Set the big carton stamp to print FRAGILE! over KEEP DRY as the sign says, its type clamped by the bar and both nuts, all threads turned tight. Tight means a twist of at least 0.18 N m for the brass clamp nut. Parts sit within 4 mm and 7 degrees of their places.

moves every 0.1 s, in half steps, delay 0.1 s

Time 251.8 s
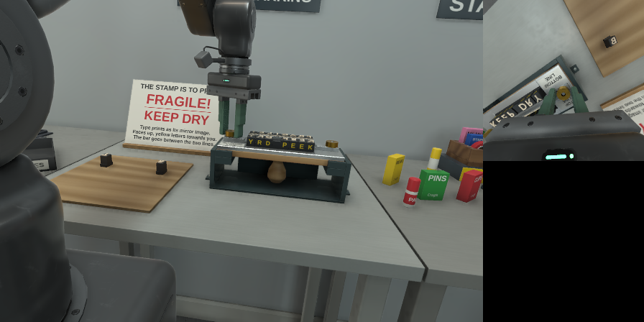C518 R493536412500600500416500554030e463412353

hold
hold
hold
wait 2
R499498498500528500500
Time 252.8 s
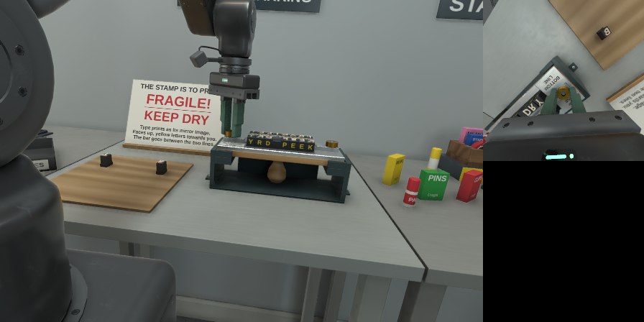C518 R493535412500600500438500578025e463412353

R499500498500616500500
R499500498499616498500
R499500498499618498500
R499500498499618498500
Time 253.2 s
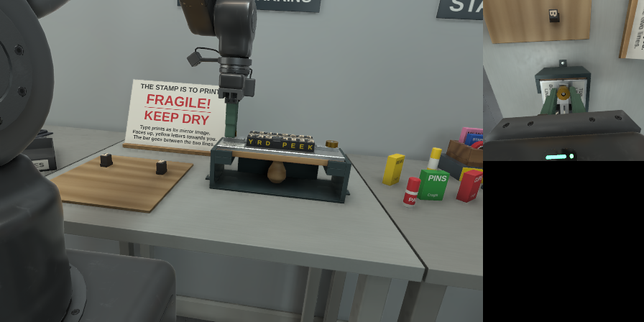C518 R493535412500600500519500598025e463412353

R499500498499618498500
R499500498499618498500
R499500498499616498500
R499500498499616498500
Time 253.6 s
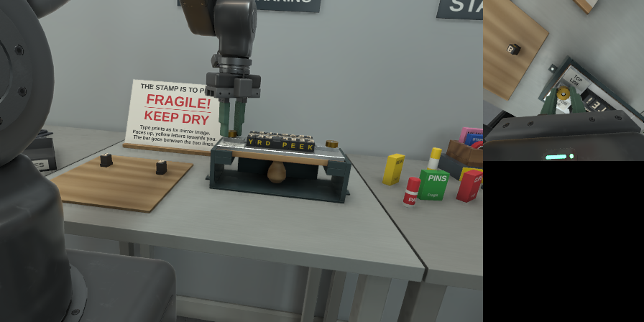C518 R493535412500600500588500548025e463412353

R499500498499618498500
R499500498497618499500
R499500498498616501500
R499500498500616500500
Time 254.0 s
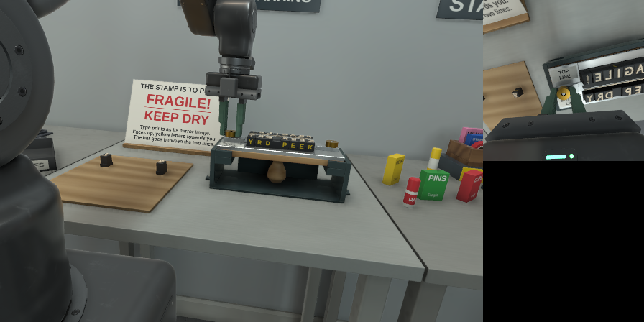C518 R493536412500600500593500463025e463412353

R499500498497618499500
R497500499498618501500
R497500499500616500500
R497500499498616501500
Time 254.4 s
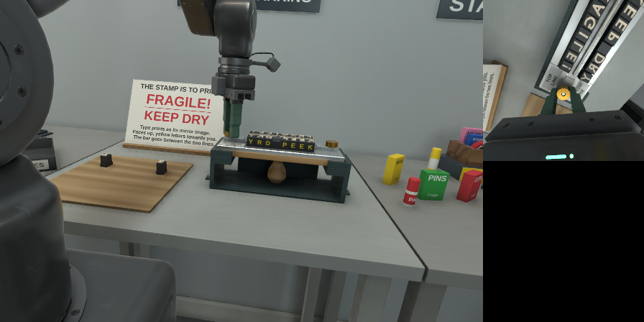C518 R493536412500600501532501405025e463412353

R497500499498618501500
R497500499498618501500
R497500499498618501500
R497500499498618501500
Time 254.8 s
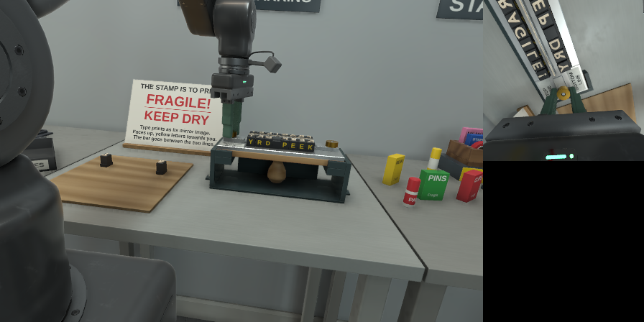C518 R493536412500600501448501414025e463412353

R497500499498614501500
R497500499500598500500
R497500499500576500510
R497500499500542500506
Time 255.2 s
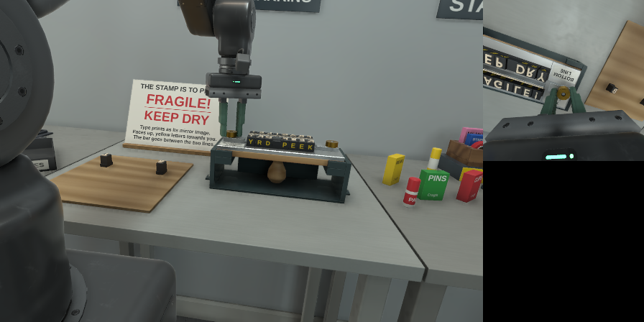C518 R493536412501600500402501479025e463412353

R499500498500514500500
hold
hold
hold
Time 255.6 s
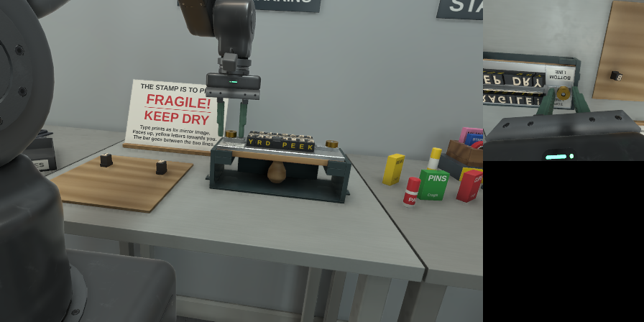C518 R493536412501600500400501498030e463412353

hold
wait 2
R497498499501472502500
R497498499501440502500
R500498500500412500500
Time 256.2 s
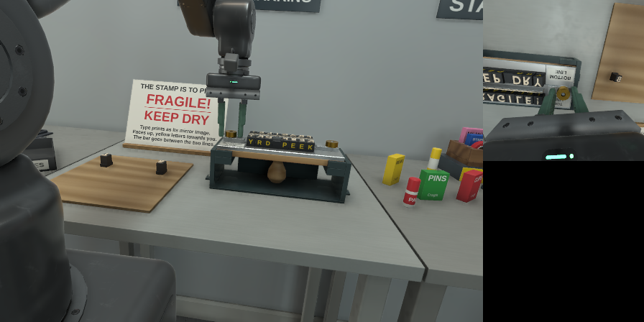C518 R493536412500600500400500495031e463412353

R499498498500392500500
R499498498500384500500
R499498498500384500500
R499500498500384500500
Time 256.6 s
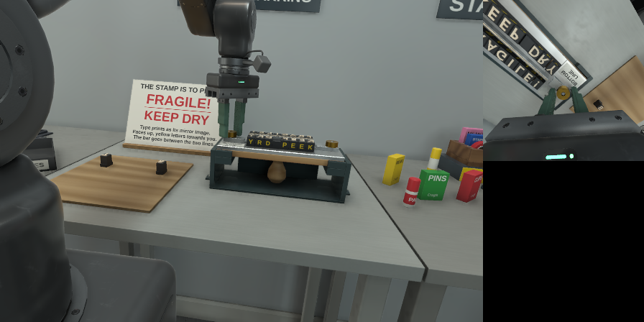C518 R493536412500600500434500425031e463412353

R499500498500382500500
R499498498500382500500
R499498498500382500500
R499498498500384500500
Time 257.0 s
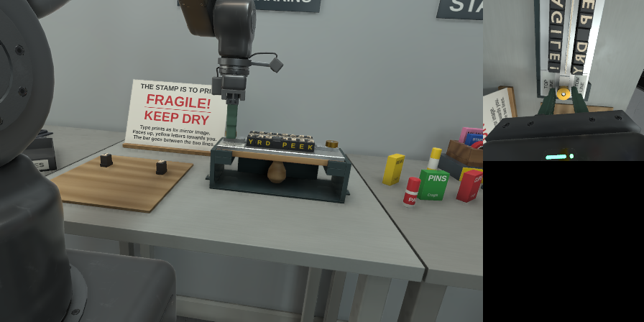C518 R493536412500600500515500401031e463412353

R499500498500384500500
R499500498500382500500
R499498498500382500500
R499498498500384500500
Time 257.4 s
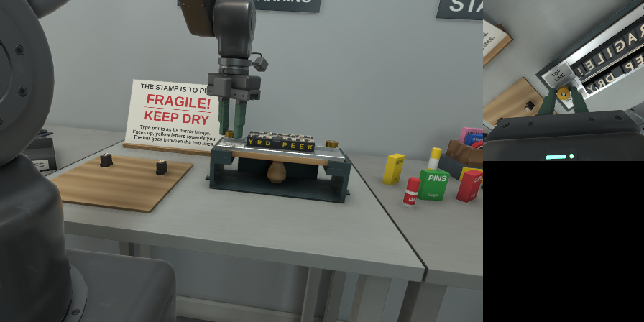C518 R493536412500600500585500448031e463412353

R499498498500384500500
R499500498500382500500
R499498498500382500500
R499498498500382500500
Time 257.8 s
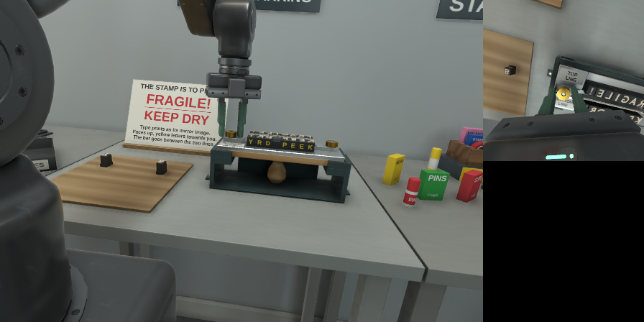C518 R493536412500600500595500532031e463412353

R499498498500384500500
R499500498500384500500
R499498498500382500500
R499498498500382500500
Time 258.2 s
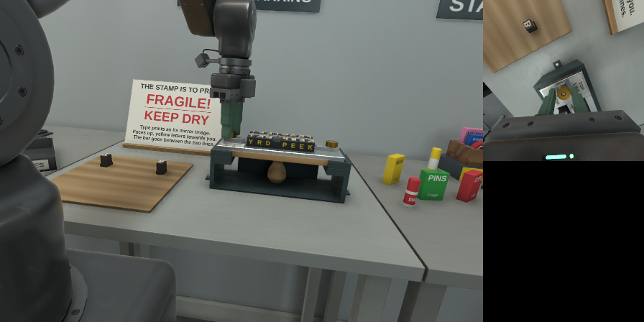C518 R493536412500600500537500593031e463412353

R499498498500384500500
R497500499500384500500
R497498499500386500500
R499498498500402500500
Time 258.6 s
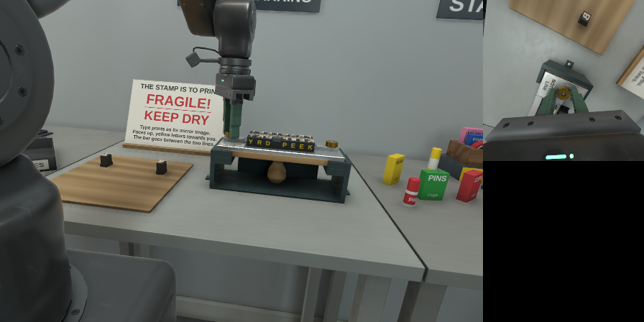C518 R493536412500600500453500588031e463412353

R499498498503424501484
R499500498501456502500
hold
hold
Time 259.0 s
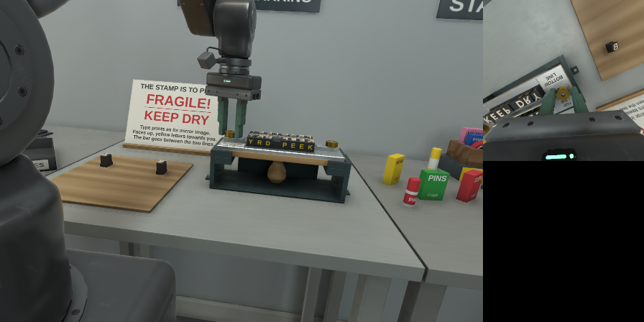C518 R493536412500600500413500549031e463412353

R500498500
hold
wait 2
R500498500502530499500
R500498500502562499500
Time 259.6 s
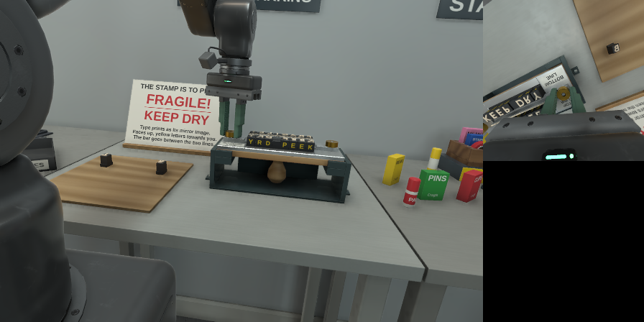C518 R493536412500600500412500548024e463412353

R500498500502588499500
R500498500499606498500
R500498500499616498500
R499498498499618498500
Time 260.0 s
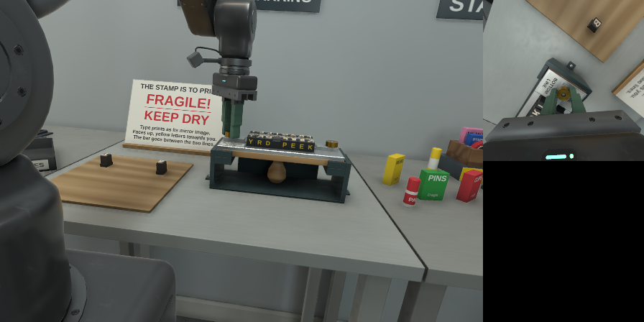C518 R493536412499600500456500590024e463412353

R499498498499618498500
R499498498499618498500
R499498498499616498500
R499498498497616499500
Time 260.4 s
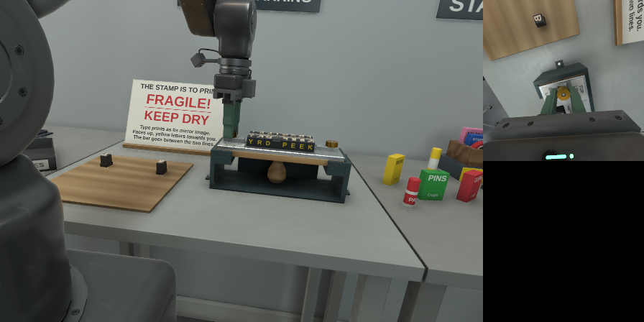C518 R493536412500600501541500591024e463412353

R499498498497618499500
R499498498497618499500
R499500496497618499500
R499500496498616501500
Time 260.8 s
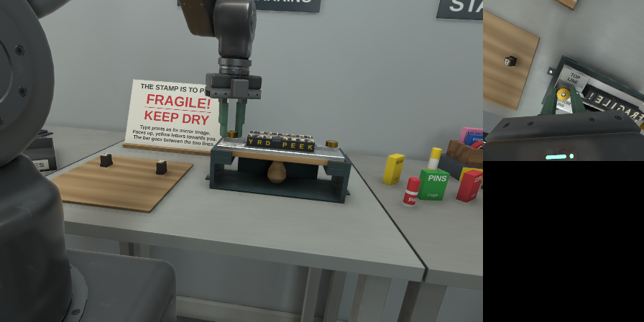C518 R493536413500600501596500528024e463412353

R499498496498616501500
R499498496498618501500
R499498496498618501500
R497498497498618501500
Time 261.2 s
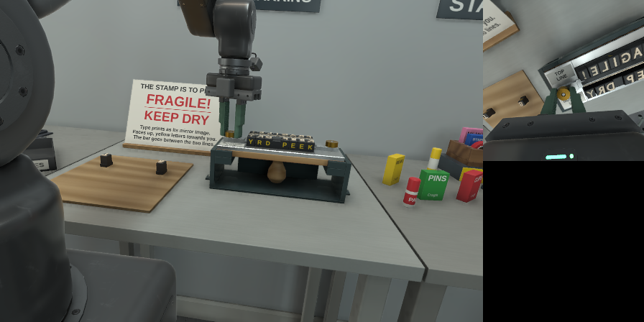C518 R493536412500600500583500444024e463412353

R497498499498618501500
R497498499498618501500
R497498499498616501500
R497498499500616500500
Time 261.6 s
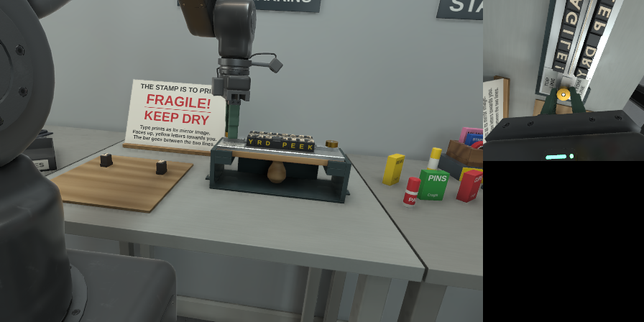C518 R494536412500600500510500401024e463412353

R497498499500618500500
R497498499501618502500
R497500499500618500500
R498500501500614500500
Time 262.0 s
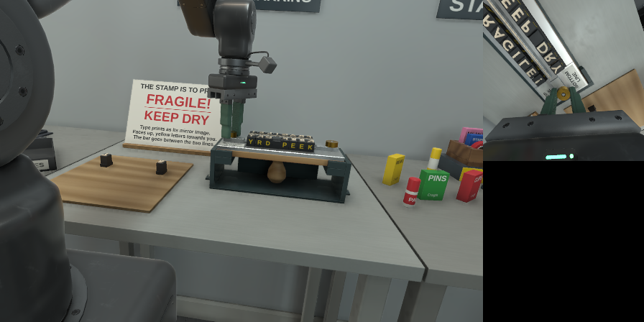C518 R493536412500600500431500428024e463412353

R498500501500598500500
R498500501500576500510
R498498501500544500506
hold
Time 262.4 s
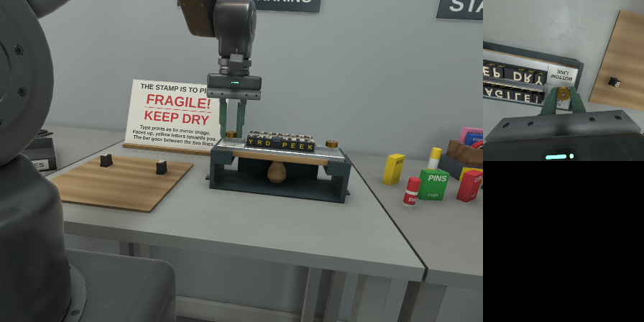C518 R493536412500600500400500492024e463412353

hold
hold
hold
hold
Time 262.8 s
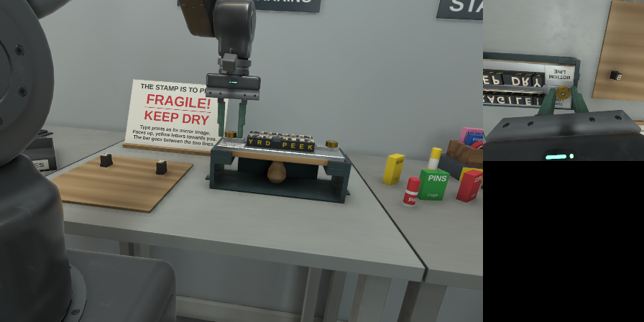C518 R493536412500600500400500498030e463413354

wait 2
R499500498500472500500
R499500498500440500500
R499498498501412502500
R499498498501394502500
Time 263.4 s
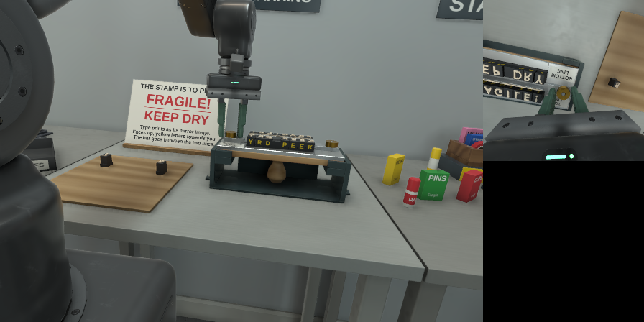C518 R493536412500600500403500477031e463413354

R499498498502386499500
R499498498502386499500
R499498498500386500500
R499500498498384501500
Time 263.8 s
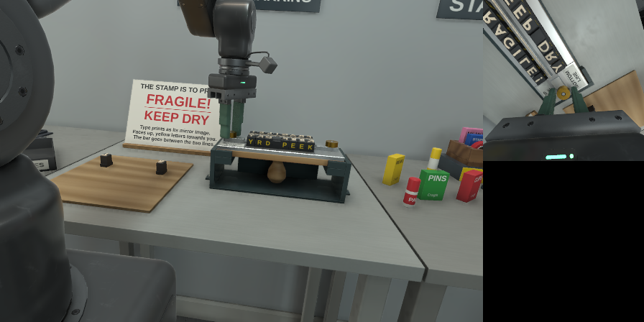C518 R493536412500600500450500413030e463412353

R499500498500384500500
R499498498501386502500
R499498498500386500500
R499498498500384500500
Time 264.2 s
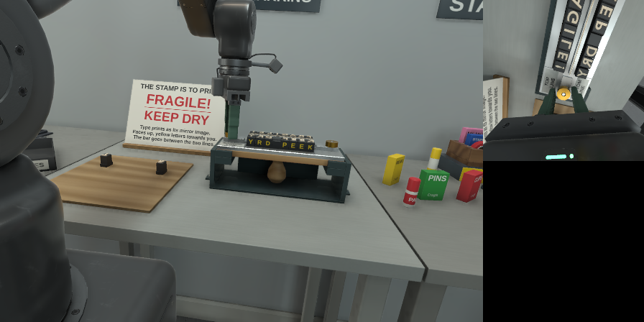C518 R493536412500600500533500405030e463412353

R499498498500384500500
R499498498500384500500
R499498498500384500500
R499498498500386500500
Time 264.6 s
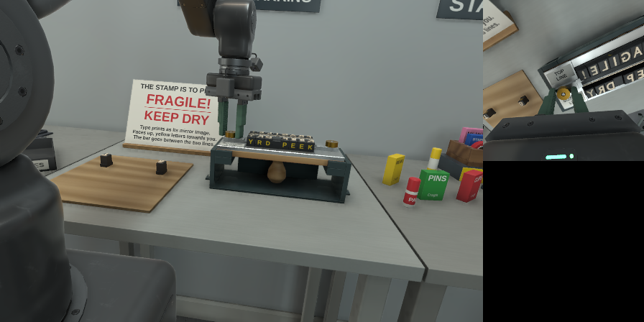C518 R493536412500600500593500463030e463412353

R499498498500386500500
R499498498500384500500
R499498498500384500500
R499500498500386500500
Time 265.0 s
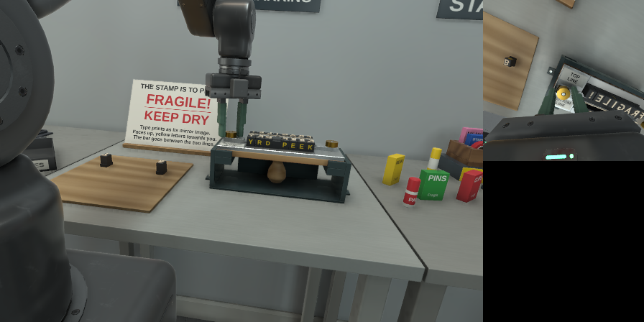C518 R493536412500600500593500536030e463412353

R499500498500386500500
R499498498500384500500
R499498498500384500500
R499498498500388500500
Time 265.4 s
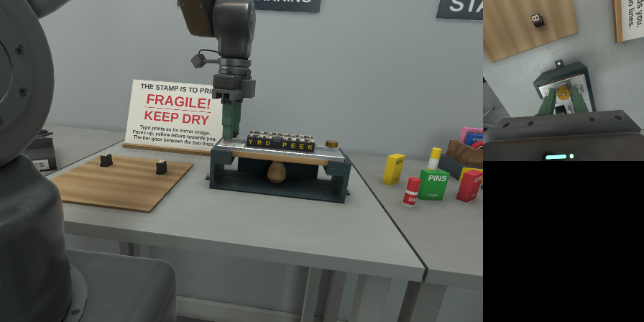C518 R493536412501600500523500597030e463412353

R499498498500404500500
R499498498500426500484
R499498498500458500500
hold
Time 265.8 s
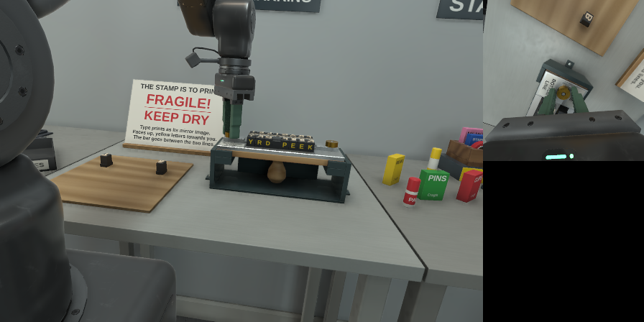C518 R493536412501600500454500589030e463412353

hold
hold
hold
hold
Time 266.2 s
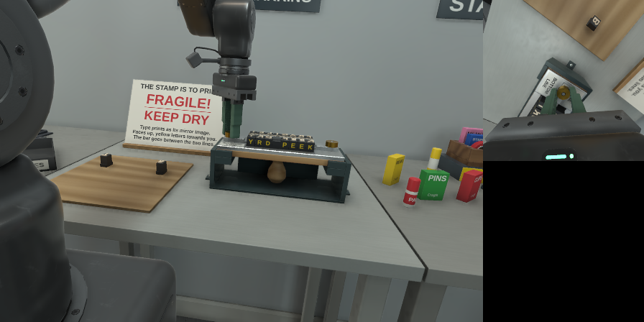C518 R493536412501600500449500586024e463412353

hold
R499500498500530500500
R499500498500562500500
R499500498500590500500
R499500498500610500500
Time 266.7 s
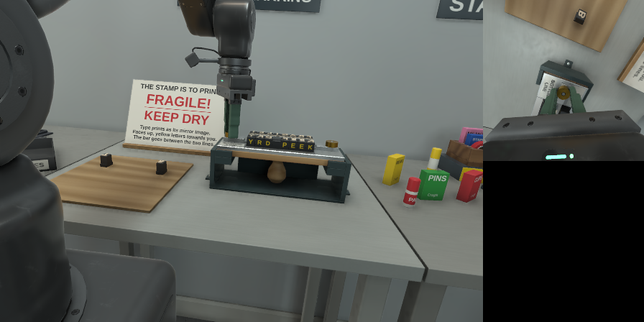C518 R493536412500600500477500597024e463412353

R499500498500618500500
R499500498500620500500
R499500498500620500500
R499500498500620500500
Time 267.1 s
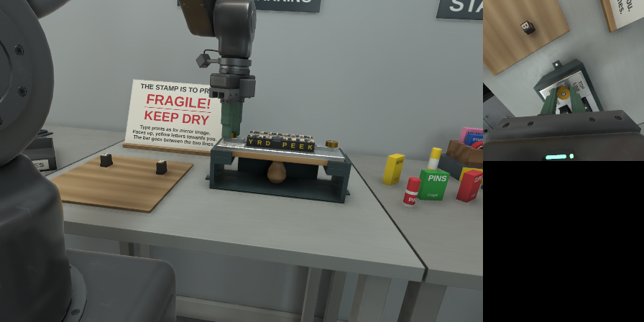C518 R493536412500600500551500586024e463412353

R499500498499620498500
R499500498499620498500
R499500498499620498500
R499500498499620498500
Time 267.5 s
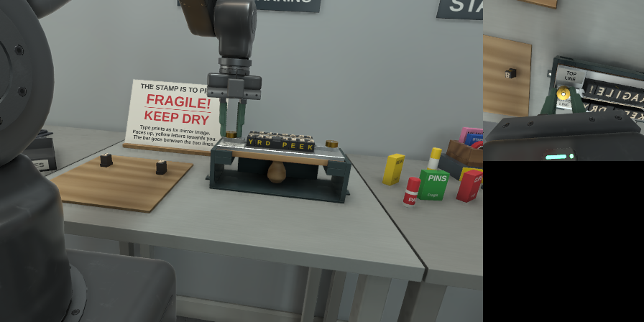C518 R493536412500600500600500503024e463412353

R499500498499620498500
R499500498499620498500
R499500498497620499500
R499500498498620501500
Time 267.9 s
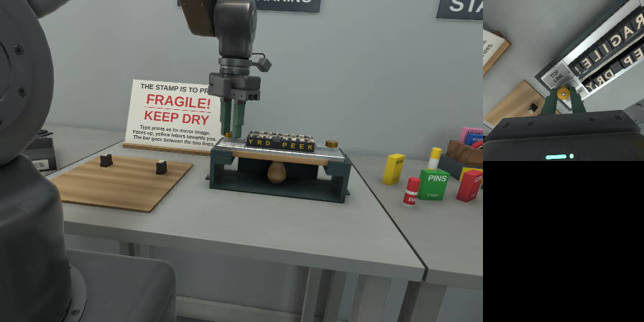C518 R493536412500600500573501432024e463412353

R499500498498620501500
R499500498498616501500
R499500498498596501500
R499500498498574501500
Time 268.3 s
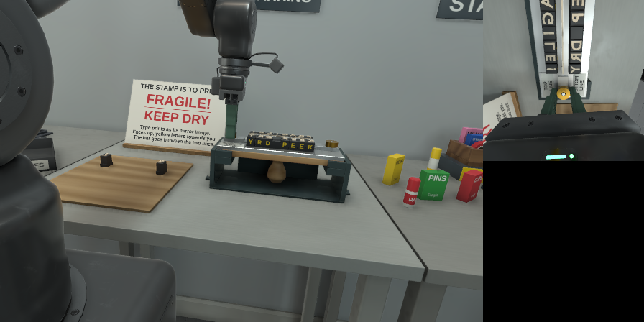C518 R493536412500600501485501401024e463412353

R497500499498566501500
R497500499498560501500
R499498498500490500500
hold
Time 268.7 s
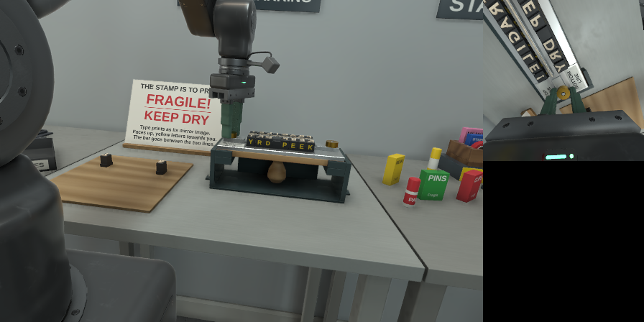C518 R493536412500600500449500414025e463412353

hold
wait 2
R500498500502500499500
R500498500502506499500
R500498500502510499500
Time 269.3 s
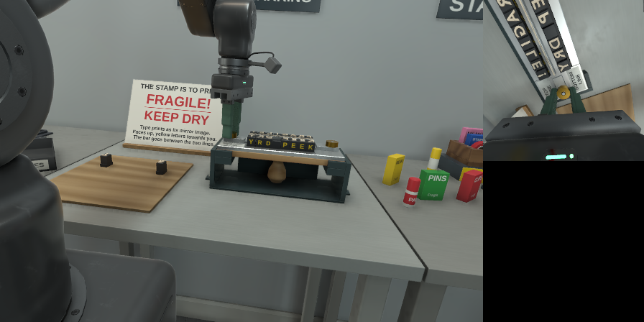C518 R493536412500600500458500409024e463412353

R499498498502514499500
hold
hold
R499498498500508500510
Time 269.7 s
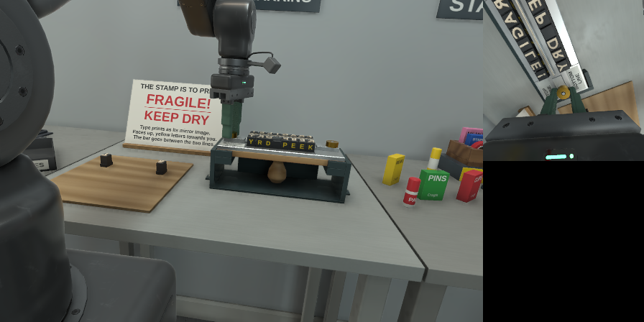C518 R493536412500600501455501411025e463412353

R499498498500506500506
hold
hold
hold
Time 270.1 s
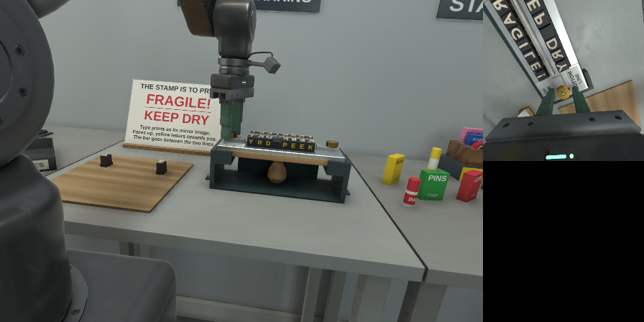C518 R493536412500600501453501412033e463412353

hold
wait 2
R499492498500502500515
R499482498
R499460496
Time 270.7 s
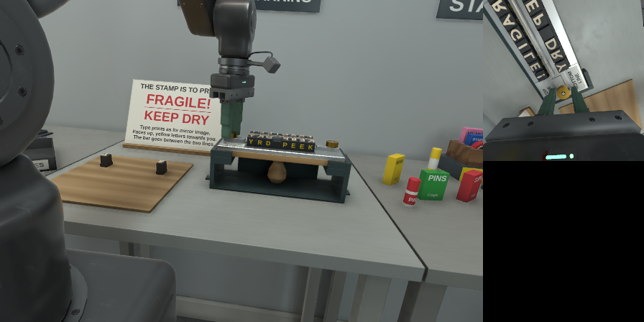C518 R493535412500600501452500412031e463412353

R497440492
R491424475
R484418455
R479420435
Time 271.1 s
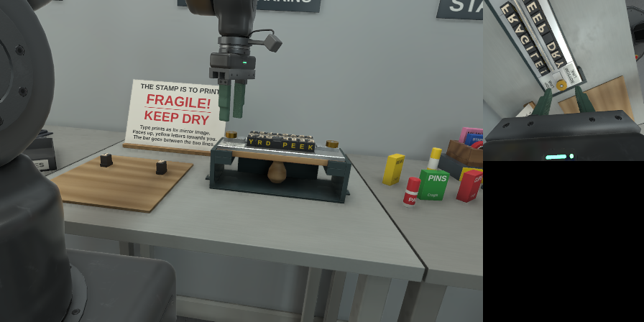C518 R493524410500600501452501412046e461407345

R476430428
R481452445
R489474468
hold
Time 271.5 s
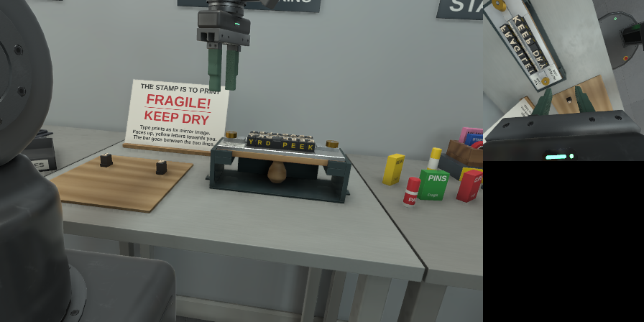C518 R488509397500600501452501412046e457398327

R499498496
hold
hold
hold
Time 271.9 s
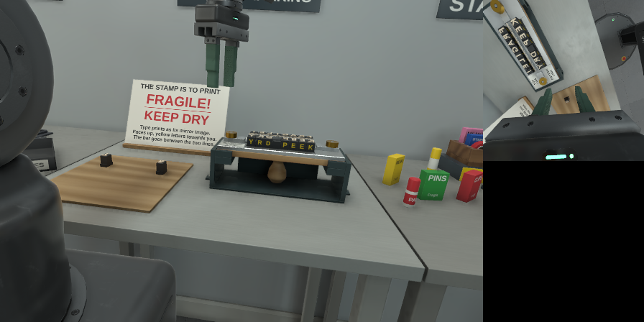C518 R488508396500600501452501412046e456398326

hold
hold
hold
hold
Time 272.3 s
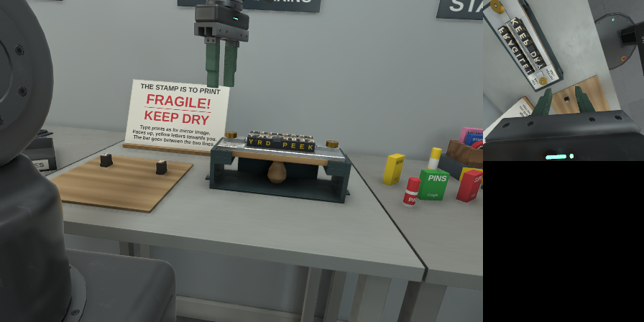C518 R488508396500600501452501412046e456398326

hold
hold
hold
hold
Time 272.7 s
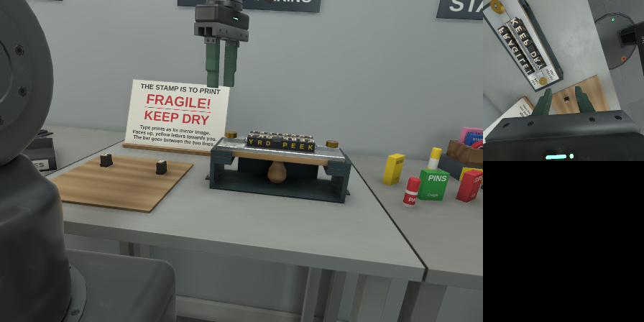C518 R488508396500600501452501412046e456398326

done
